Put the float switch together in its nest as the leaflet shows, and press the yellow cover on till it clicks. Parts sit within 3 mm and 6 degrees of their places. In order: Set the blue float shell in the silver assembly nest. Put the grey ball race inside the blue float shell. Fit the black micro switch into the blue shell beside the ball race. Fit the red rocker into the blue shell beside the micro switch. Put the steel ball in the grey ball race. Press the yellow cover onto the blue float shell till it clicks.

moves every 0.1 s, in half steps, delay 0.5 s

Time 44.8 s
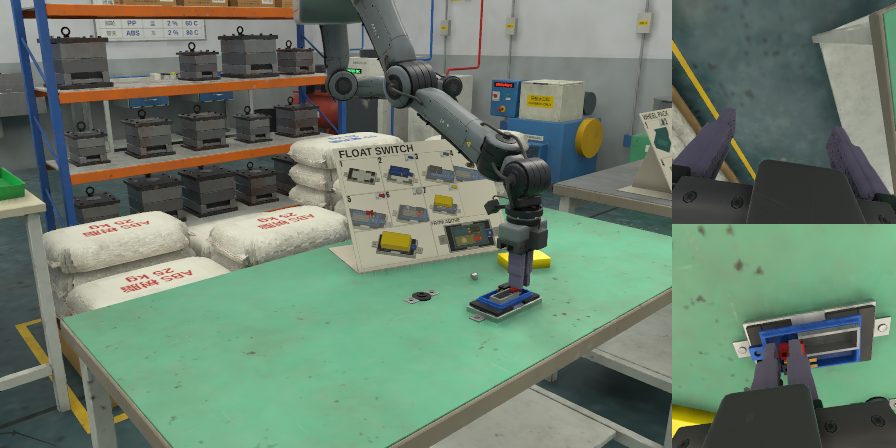C517 R590620535501600500422501437012e542526601 L597596770505600501512500401094e505537756

hold
hold
hold
hold
hold
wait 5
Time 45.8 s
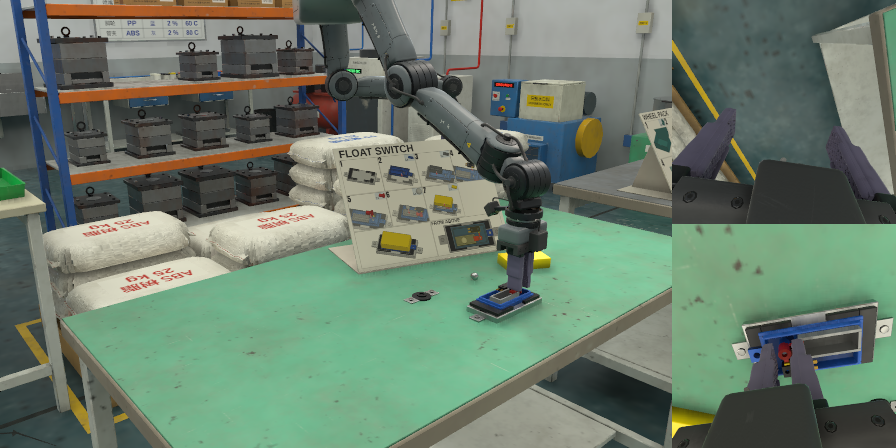C517 R590620535501600501422501437025e542526600 L597596770505600501512500401094e505537756

R495480515500498500500
R486462533500492500500
R470476565500482500500
R461494585500474502500
R460502589500470502500
R465502580500472502500
R469502569500476502500
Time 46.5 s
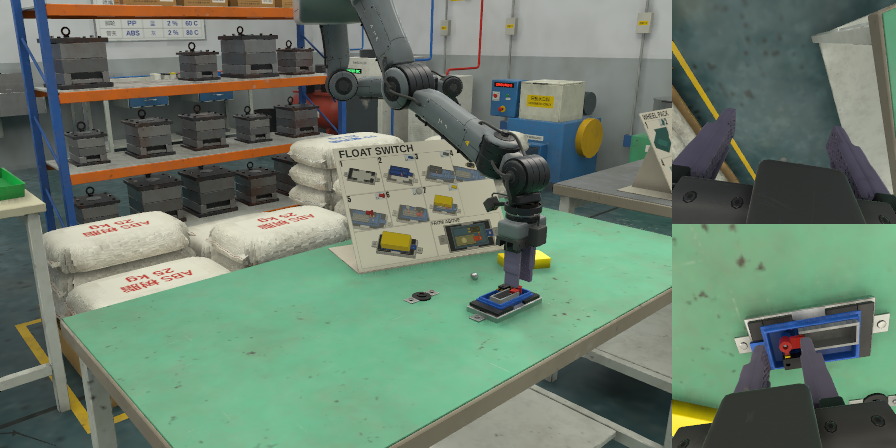C517 R590617537501600500423501436034e541527603 L597596769505600500512500401094e505537756

R473504560500480500500
R480510547500488500500
R486516531500492500500
R493516516
R497516507
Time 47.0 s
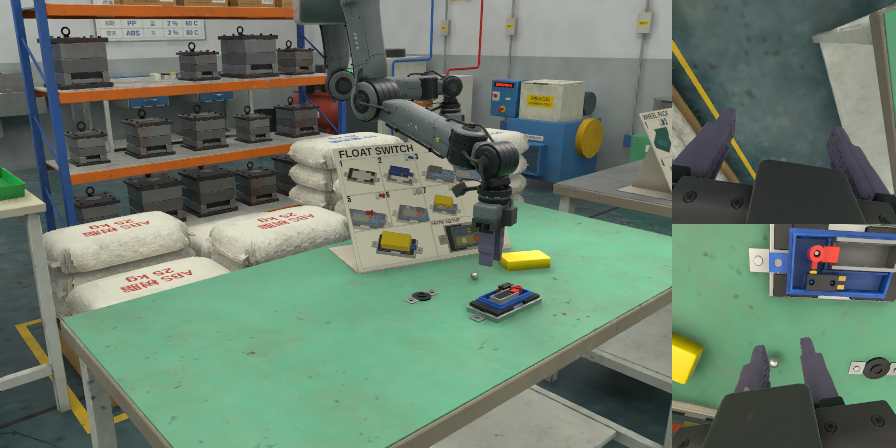C517 R580615558500600500440500420034e524536623 L597596770505600501512500401094e505537756

R498510502
R500502500
hold
hold
R500516500
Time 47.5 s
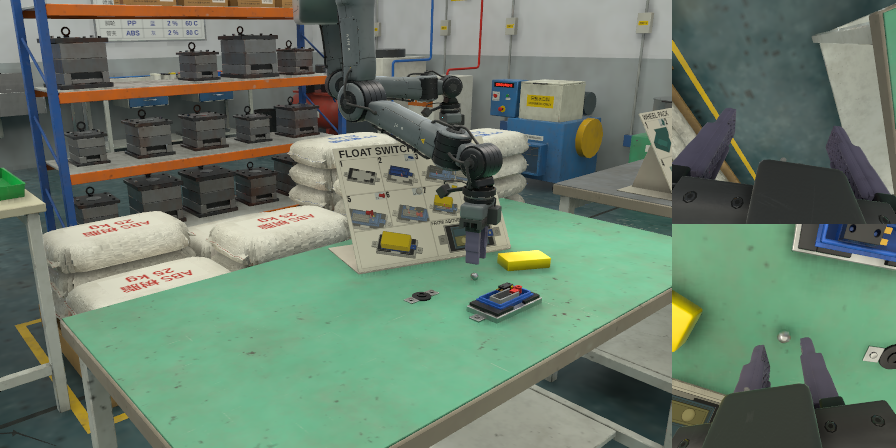C517 R576618567500600500448500415034e517537631 L597596770505600501512500401094e505537756

R500534500
R500534500
R502526500
R502520500
R500516500
hold
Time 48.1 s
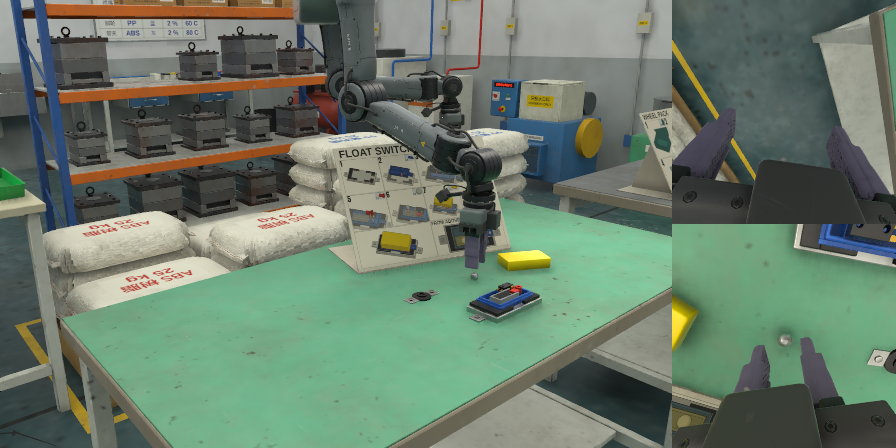C517 R576622567500600500448500415034e517537631 L597596770505600501512500401094e505537756

hold
hold
R500500500500500500476
hold
hold
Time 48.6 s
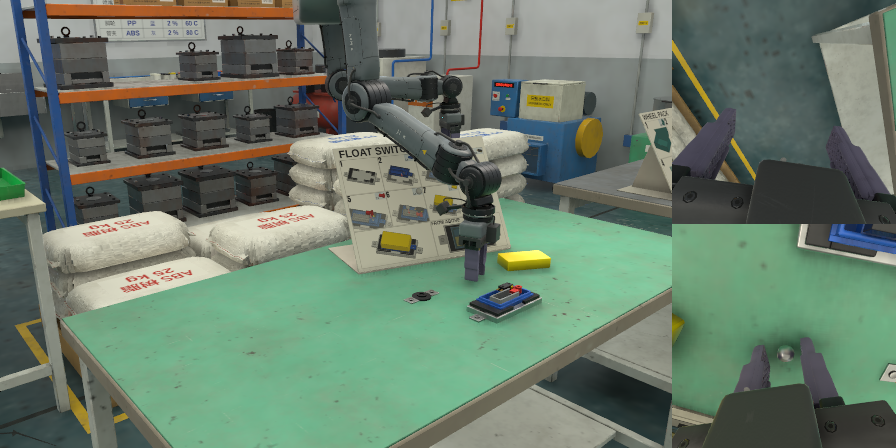C517 R576628567500600500448500415034e519537629 L597596770505600501512500401094e505537756

hold
hold
hold
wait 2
R500468500
R499438496500496500500
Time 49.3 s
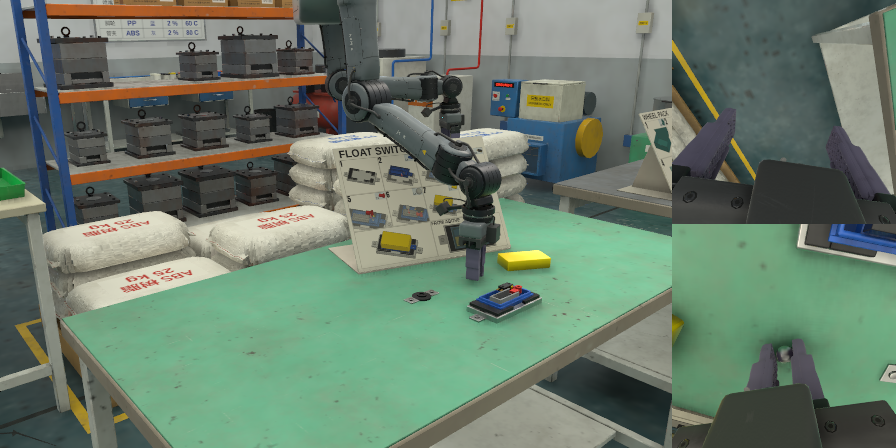C517 R576628567500600500448500415016e519537629 L597596770505600501512500401094e505537756

R501438473500476502500
R506454446502452502500
R511472418502430500500
R510490406500416500500
R510498404500410500500
R509498409500414498500
